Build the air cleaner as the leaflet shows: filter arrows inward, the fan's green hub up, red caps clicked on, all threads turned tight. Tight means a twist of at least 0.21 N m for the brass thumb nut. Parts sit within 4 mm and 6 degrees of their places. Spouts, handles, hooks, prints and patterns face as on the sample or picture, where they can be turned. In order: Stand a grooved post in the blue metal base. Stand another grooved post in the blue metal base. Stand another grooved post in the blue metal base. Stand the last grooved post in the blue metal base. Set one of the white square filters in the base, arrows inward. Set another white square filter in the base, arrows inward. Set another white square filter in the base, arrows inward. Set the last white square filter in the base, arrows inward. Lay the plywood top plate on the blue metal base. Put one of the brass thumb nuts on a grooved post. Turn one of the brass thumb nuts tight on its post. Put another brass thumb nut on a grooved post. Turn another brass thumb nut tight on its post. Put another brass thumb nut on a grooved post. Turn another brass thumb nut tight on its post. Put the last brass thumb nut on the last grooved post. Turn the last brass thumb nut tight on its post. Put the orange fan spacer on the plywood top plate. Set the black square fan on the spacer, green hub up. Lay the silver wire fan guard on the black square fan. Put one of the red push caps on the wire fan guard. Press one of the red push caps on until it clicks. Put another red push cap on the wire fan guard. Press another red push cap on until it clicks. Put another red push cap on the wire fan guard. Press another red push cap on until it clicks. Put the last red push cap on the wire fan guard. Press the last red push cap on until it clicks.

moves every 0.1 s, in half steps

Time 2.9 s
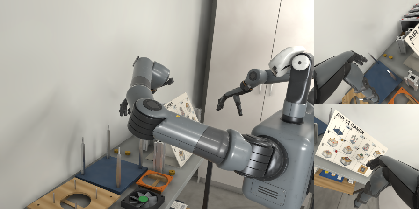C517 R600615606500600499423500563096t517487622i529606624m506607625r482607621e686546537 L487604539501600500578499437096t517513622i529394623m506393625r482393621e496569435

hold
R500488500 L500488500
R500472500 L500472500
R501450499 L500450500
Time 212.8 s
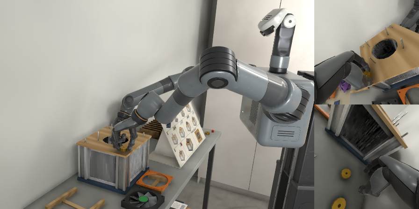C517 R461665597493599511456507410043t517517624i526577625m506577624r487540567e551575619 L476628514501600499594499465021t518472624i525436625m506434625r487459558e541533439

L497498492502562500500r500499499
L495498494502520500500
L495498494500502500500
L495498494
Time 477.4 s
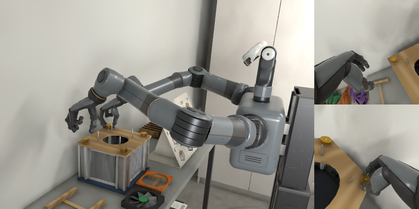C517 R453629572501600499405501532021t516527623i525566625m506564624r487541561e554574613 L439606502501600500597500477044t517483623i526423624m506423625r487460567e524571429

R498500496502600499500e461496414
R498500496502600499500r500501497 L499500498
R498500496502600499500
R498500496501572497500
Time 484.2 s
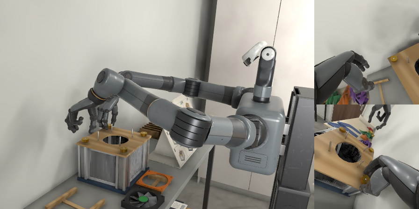C517 R453628572501600500448500415034t517521624i526572625m506572624r487541566e550587609 L439606501501600500597499477044t517483623i526423624m506423625r487460567e525571429

hold
R501498502500500500500
hold
hold
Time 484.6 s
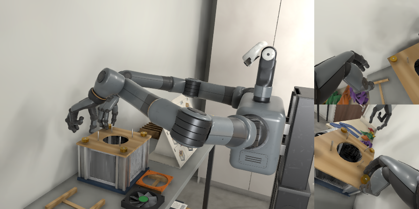C517 R453628572501600500448500414034t517521624i526572625m506572624r487541566e550587608 L439606501501600500597500477044t517483623i526423624m506423625r487460567e525571429

Rt500505500i500496500m500497500
R500500500500502500500t500506500i500495500m500496500
Rt500506500m500496500 L501498502
R501500502500502500500t500501500i500495500m500496500
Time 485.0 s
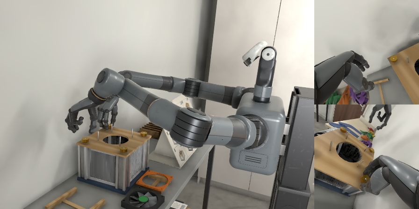C517 R453628572501600500448500415026t517525624i525568625m506568624r487541566e550587608 L439606501501600500597500477044t517483623i526423624m506423625r487460567e524571429

Ri500495500m500496500
R500500500500508500500i500499500m500496500e508494512
R500500500500542500500t500502499i500499499m500501500e523486544
R501500502502574499500t501508498i500498499m500500499
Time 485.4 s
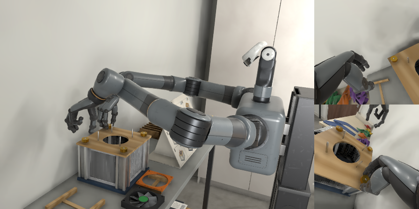C517 R453628572501600500436501423025t517524624i525566625m506565624r487541566e552586612 L439606501501600501597499477044t517483623i526423624m506423625r487460567e524571429

R504500500501588502500t501512498i500495499m500497499r500500497
R501500497499590503500t501513497i499493498m500495498
R500500496498592501500i499491498r500500497
R498500496499594498500t503511498r500500497e497468484
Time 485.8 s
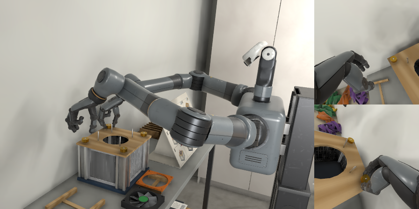C517 R453629572501600500402501479021t515528623i525566625m506565624r487541563e557579619 L439606502501600500597500477044t517483623i526423624m506423625r487460567e524571430

R498500496500596500500m500496499r500500497
R498500496500598500500
R498500496500600500500r500500497e463492431 L501500497
R496500497502600499500
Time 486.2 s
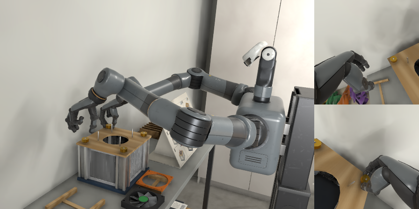C517 R453629572501600499413501549021t515527624i525566625m506564624r487541560e552575609 L439606502500600500597500477044t517483623i526423624m506423625r487460567e524571429

R496500497502600499500
R496500497502598499500t504512497r500501498e462512383
R498500496502570499500
R500500496502532499500
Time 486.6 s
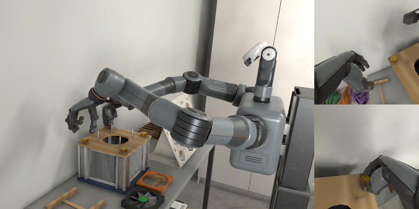C517 R453629572500600500461500592021t515527624i525565625m506564624r487541558e545577589 L439606501500600500597500477044t517483623i526423624m506423625r487460567e525571429

Rt505512497r500501499
hold
Rt504511497i499493498
R498500496499498498500t502505499i500497499m500499499
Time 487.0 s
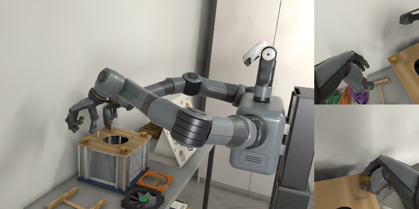C517 R453629572500600500465500594021t516527624i525565625m506564624r486542557e545578588 L439606501500600500597500477044t517483623i526423624m506423625r487460567e525571429

R496498497497496499500t499500500i500501500m500501500r500499500
R496498497497470499500t499499500
R498496496499432498500t500498500i500501500m500502500
R502496499499410498500t501498500i500502500m500502500 L499500503
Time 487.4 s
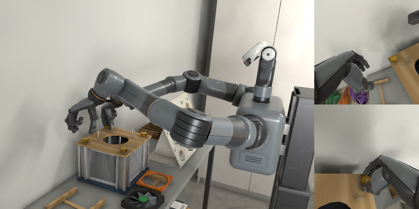C517 R452628572501600500442500582025t515525624i525567625m506567624r487542557e547576597 L439606501501600501597500477044t517483623i526423624m506423625r487460567e525571429

R504496500497402499500t501496500i500504500m500503500e539488597
R504498500498402501500t501496500i501505500m500505500r500499505 L501498502
R504500500498402501500t501497500m500504500
R502500499499402498500t501499500m500502500r500499505
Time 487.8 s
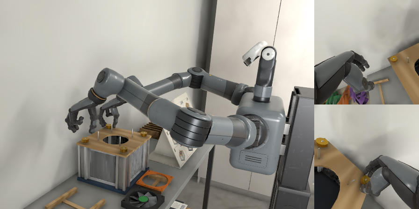C517 R453628572501600500402501522034t516521624i526571625m506572624r487540560e555576615 L439606501501600500597500477044t517483623i526423624m506423625r487460567e524571429

R501500502499404498500r500500506e517516532
R499502503498408501500
R499502503498410501500
R500502500497410499500
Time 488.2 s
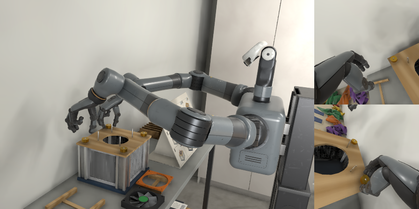C517 R453628572501600501411501453034t517521624i526572625m506572624r487540566e556581619 L439606501501600500597500477044t517483623i526423624m506423625r487460567e524571429

R500502500499410498500r500500501
R500504500500420500500
R502504499500454500500
R502500499500486500500
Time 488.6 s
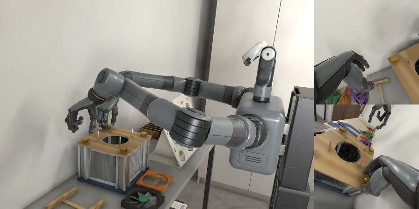C517 R453629572501600500448500415034t517521624i526572625m506572624r487540567e550586609 L439606501501600500597499477044t517483623i526423624m506423625r487460567e524571429

hold
R503498501500500500500
Rt500505500i500495500m500496500
Rt500506500i499494500m500495500
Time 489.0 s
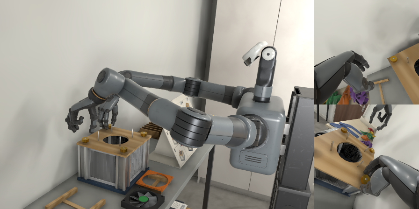C517 R453628572501600500448500415034t517521624i526572625m506572624r487540567e550586608 L439606502500600500597500477044t517483623i526423624m506423625r487460567e524571429

R500502500500502500500i499494500
R500500500t500502500i499494500m500495500
R500498500500502500500t500499500i499494500m500495500
Rt500499500i500499500m500495500
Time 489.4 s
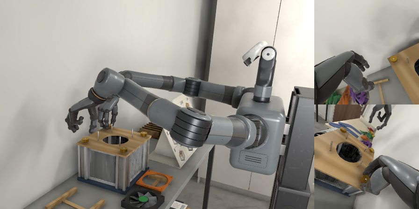C517 R453628572501600500447500415024t516525624i525565625m506566625r487540567e550586609 L439606502501600500597500477044t517483623i526423624m506423625r487460567e524571429

R500500500500502500500t501510498i500495498m500497499r500500499
Rt502524493i499490496m500493496r500500497
R502500504500514500500t504532489i499486495m500489495
R499498503503548501500i499486495m500488494r500500497e526482545
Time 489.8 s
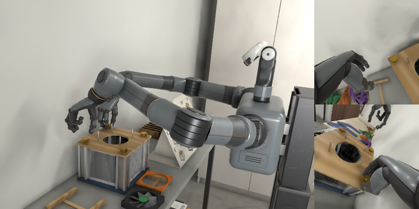C517 R453628572501600500445500416021t517527623i525563624m506564624r487540565e551586610 L439606501501600500597500477044t517483623i526423624m506423625r487460567e524571429

R498498501503578501500t504530489i499484495m500487494r500500497
R500498500500588500500t504533487i499483494m500485493r500500497
R500500500498590501500r500500497
R499500498499592503500t504532487r500500497
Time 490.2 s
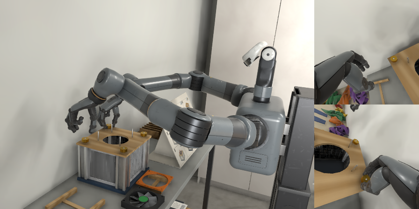C517 R453629572502600500406502466019t516528623i525563625m506564624r487541561e557579619 L439606501501600500597499477044t517483623i526423624m506423625r487460567e524571429

R500500500500594500500e495466480
R500500500500596500500r500501497
R498500501500598500500
R498500501500600500500e464490429
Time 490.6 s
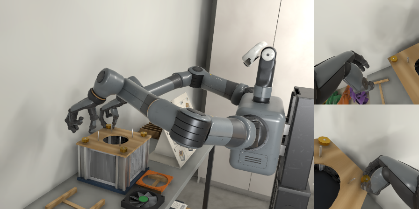C517 R453629572501600500407501536019t516528623i525563625m506565624r487541558e554574612 L439606501501600500597499477044t517483623i526423624m506423625r487460567e524572430

R498500501500600500500r500501499
R498500501502600499500
R500498500502594499500
R502498499500560500500
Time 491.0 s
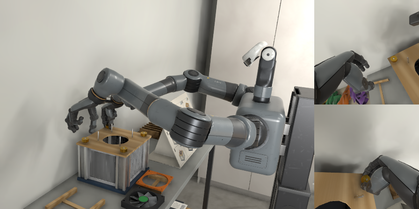C517 R452629572501600500455501590019t516528623i525563624m506565624r487542557e546577591 L439606501501600500597500477044t517483623i526423624m506423625r487460567e524571430

R502498499500522500500
hold
R502498499 L504498498
hold
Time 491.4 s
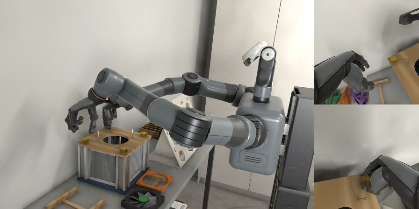C517 R452629572501600500465501594019t515528623i525563624m506565624r487542557e545578587 L439606501501600500597499477044t517483623i526423624m506423625r487460567e525571429

R501498497t505526491i499486496m500487495
R501498497500498500500t502510498i500495499m500495499
R502496499500492500500t500499500i500501500m500501500
R502496499500462500500t500499500e512478549
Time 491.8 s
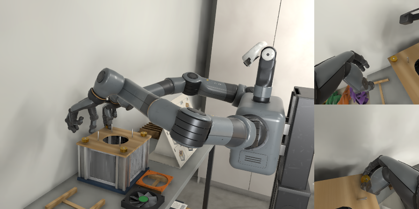C517 R452629572501600500463500593021t516527623i525564625m506565625r487542557e545577588 L439606501501600500597500477044t517483623i526423624m506423625r487460567e525571429

R501496497500426500500t500499499i500501499m500502499
R502494499498408501500t500498500i500502500
R505496502497402499500t500495500i500505500m500504500r500500501e540490594
R504498503497402499500t500494500i501507500m500506500r500499505 L502500504
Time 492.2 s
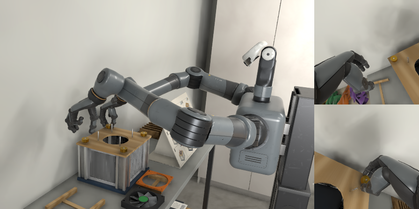C517 R453628572501600500415501552027t516524623i525567625m506569624r487542557e552573607 L439606501501600500597500477044t517483623i526423624m506423625r487460567e525571429

R503500501498402501500t501497500i500505500
R501502502498404501500m500501500r500499505e526516550
R499502503498406501500r500499505
R499500503498408501500r500499505 L500498500
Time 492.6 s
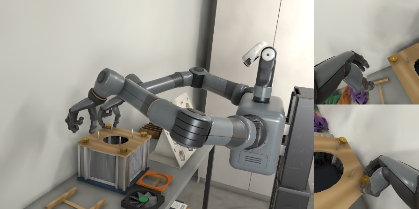C517 R453628572501600500402501482035t516521623i526572625m506573624r487541563e557576618 L439606501501600500597500477044t517483623i526423624m506423625r487460567e525572429

R499502503499410498500
R498504501499410498500
R499504503500410500500e463550451
R501504502498426501500
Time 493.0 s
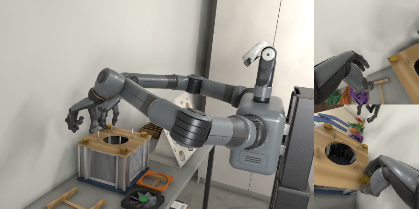C517 R453628572501600500428501430034t517521623i526572625m506572624r487540567e552586613 L439606501501600500597500477044t517483623i526423624m506423625r487460567e525571429

R503506501498460501500
R502502499
R503498501502500499500
hold
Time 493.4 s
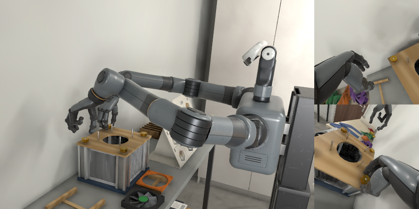C517 R453628572500600499449500414034t517521623i526572625m506572624r487540567e550587608 L439606501501600500597499477044t517483623i526423624m506423625r487460567e525571429

R500500500
Rt500504500i499495500m500495500
hold
R500498500500502500500t500504500i499494500m500495500
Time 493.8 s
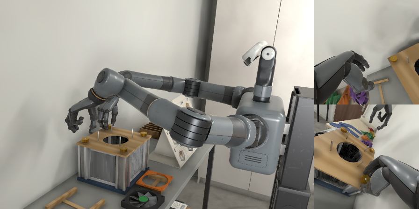C517 R453628572501600500448500415031t517523623i526570625m506570624r487540567e550587608 L439606501501600500597499477044t517483623i526423624m506423625r487460567e525571429

Rt500504500i499494500m500495500
R500500500500502500500i499494500m500495500
R500500500t500499500i500498500m500499500
R501500502500502500500t501511498i500494498m500496498r500500499
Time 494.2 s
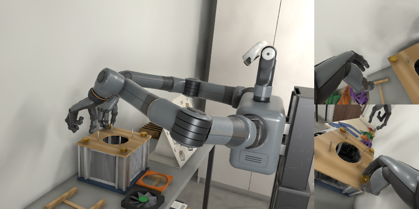C517 R453628572501600500447500415024t516525624i525565625m506565625r487540567e550587608 L439606501501600500597500477044t517483623i526423624m506423625r487460567e525571429

Rt503524493i499489496m500491496r500500497
R501500502500516500500t504533487i499484494m500486493
R498500501501544502500i499484494r500500497
R500498500501564502500t504532488i499482494m500485494r500500497e532482553
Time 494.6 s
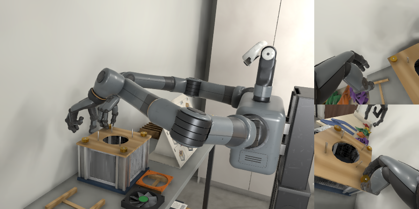C517 R453628572501600500434501425020t517528623i525564625m506564624r487540564e552587613 L439606501501600500597500477044t517483623i526423624m506423625r487460567e525571429

R500498500500574500500r500500497
R499500498500578500500t504531488r500500497
R499500498500578500500e511466508
R500500500498564501500r500501497
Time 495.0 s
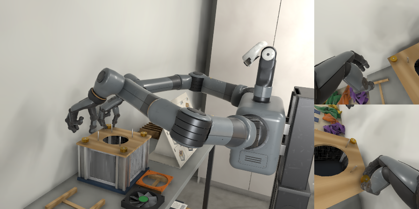C517 R453628572501600500404501472019t516528623i525564625m506564624r487540560e557581619 L439606501501600500597500477044t517483623i526423624m506423625r487460567e525571429

R500500500498534501500
Rt505529489i499483494r500501498
Rt504522493i499487496m500489496r500501498
hold
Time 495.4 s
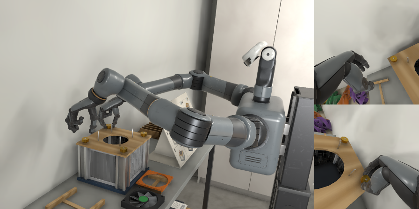C517 R453629572501600500401500486020t516528623i525564625m506564624r487542557e557579619 L439606501501600500597500477044t517483623i526423624m506423625r487460567e525571429

R500500500500512500500r500501499
R500500500500536500500
R500500500502552499500
R499500498502558499500
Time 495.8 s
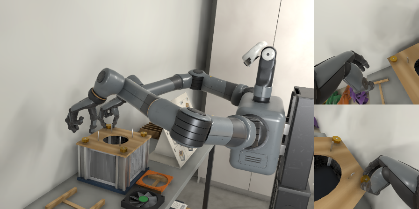C517 R453629572501600500400501509020t516528623i525564625m506564624r486542556e556578617 L439606501501600500597500477044t517483623i526423624m506423625r487460567e525571429

R499500498500550500500e484490472
R502500499500526500500t504525491i499486495m500488495
Rt505528490i499485495m500487495
Rt505527490
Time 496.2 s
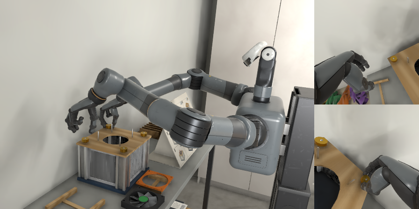C517 R453629572501600500405501531020t516528623i525564625m506564624r486542556e554577614 L439606501501600500597499477044t517483623i526423624m506423625r487460567e524571429

Rt504524492i499486495m500488495
hold
R500500500500502500500
R500500500500522500500t504526491i499485495
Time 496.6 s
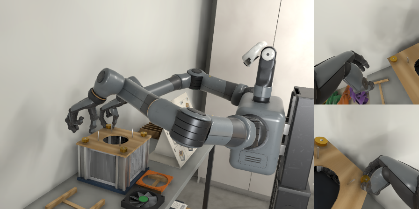C517 R453629572501600500405501532020t516528623i525564625m506564624r486542556e554577613 L439606501501600500597500477044t517483623i526423624m506423625r487460567e524571429

R500500500500546500500
R499500498500558500500
R499500498500558500500t504527490m500487494e478494449
R499500498500538500500t505530488i499483494m500485493
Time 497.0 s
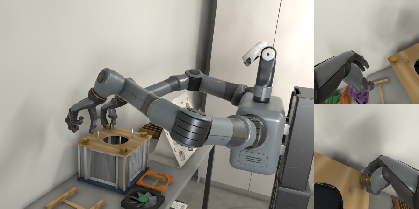C517 R453629572501600500421501561020t516528623i525564625m506564624r486542556e550577605 L439606501501600500597500477044t517483623i526423624m506423625r487460567e525571429

Rt505532487i499482493
hold
hold
R501498497t505526491i499485495m500488495 L499500498
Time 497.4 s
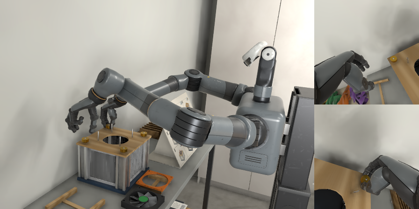C517 R453629572501600500428501570019t516528623i525564625m506564624r486542556e549576603 L439606502501600500597500477044t517483623i526423624m506423625r487460567e524571429

R501500497500502500500t504522493i499487496m500489496
R499500498500520500500t504524492m500488495
R499500498500542500500t505527490i499485495m500487494
R498500496500554500500t505531488i499483494m500485494
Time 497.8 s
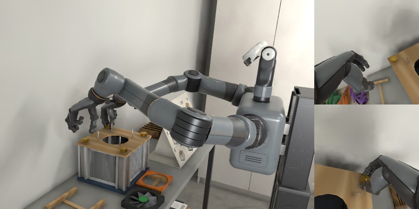C517 R453629572501600500440501580020t516528623i525564625m506564624r486542556e547577598 L439606501501600500597500477044t517483623i526423624m506423625r487460567e525571429

R498500496500556500500t505532487i499482493m500485493
R499500498500540500500
hold
hold
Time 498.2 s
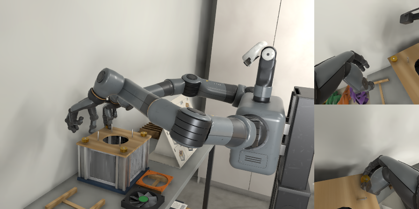C517 R452629572501600500465500594019t516528623i525564625m506564624r486542556e544580588 L439606501501600500597500477044t517483623i526423624m506423625r487460567e525571429

hold
hold
hold
hold
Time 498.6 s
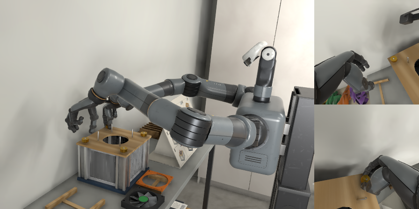C517 R452629572501600500464500593019t516528623i525564625m506564624r486542556e544580588 L439606501501600500597500477044t517483623i526423624m506423625r487460567e525571429

hold
R499498498t504520494i499489497m500490496 L500500500
Rt501503499i500498499m500498499
R499496498500498500500t500499500i500501500m500501500
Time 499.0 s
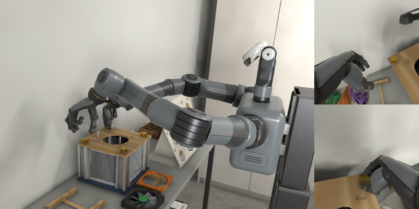C517 R452629572501600500464500593021t516528623i525565625m506565624r486542556e544580588 L439606501501600500597500477044t517483623i526423624m506423625r487460567e524571429

R499494498500490500500t500499500i500501500m500501500
R499494498500460500500t500498500i500501500m500501500e516480552
R502494499500426500500t500498500i500502500m500501500
R504496500499410498500t500494500i501507500m500506499r500499503
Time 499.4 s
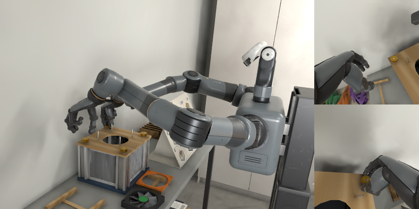C517 R452628572501600500438500579025t516525623i525566625m506568625r486542556e547577598 L439606501501600501597499477044t517483623i526423624m506423625r487460567e525571429

R504498503497404499500t501493500i501508500m500509499r500498506
R501500502498404501500t501495500r500498508e538502580
R501502502498404501500m500503500
R503500501498404501500r500500504
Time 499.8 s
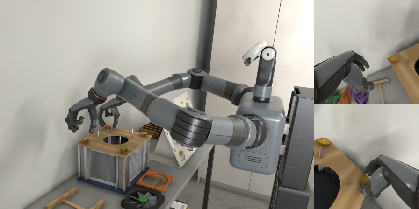C517 R453627572501600500404501527039t517519623i526574625m506576624r487540563e555577615 L439606501501600500597500477044t517483623i526423624m506423625r487460567e525571429

R501502502498404501500
R499502503498408501500m500499500r500500502
R500502504497412499500
R499504503499410498500
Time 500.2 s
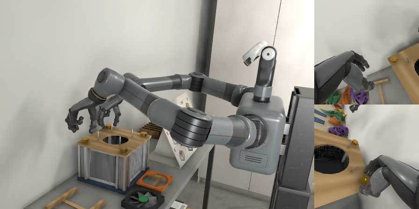C517 R453628572501600500413501451039t517519623i526574625m506575624r487540566e556583619 L439606501501600500597500477044t517483623i526423624m506423625r487460567e525571429

R498504501500410500500
R500504500498436501500
R502502499500472500500
hold
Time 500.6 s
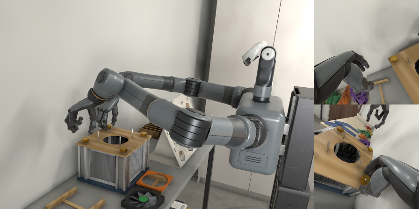C517 R453629572501600499443500418039t517519623i526574625m506575624r487540567e551587610 L439606501501600500597499477044t517483623i526423624m506423625r487460567e525571429

hold
hold
hold
Rt500504501i500496500m500497501
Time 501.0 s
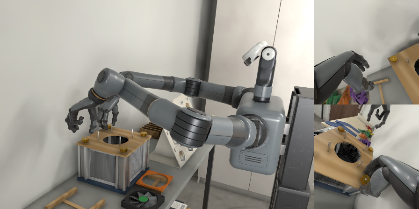C517 R453628572501600500444501417039t517519623i526574625m506575624r487540567e551587610 L439606501501600500597500477044t517483623i526423624m506423625r487460567e524571429

Ri499494500m500496501
Rt500505500m500495500
R500498500500502500500t500506500i499494500m500494500
Rt500506500i499494500m500494500
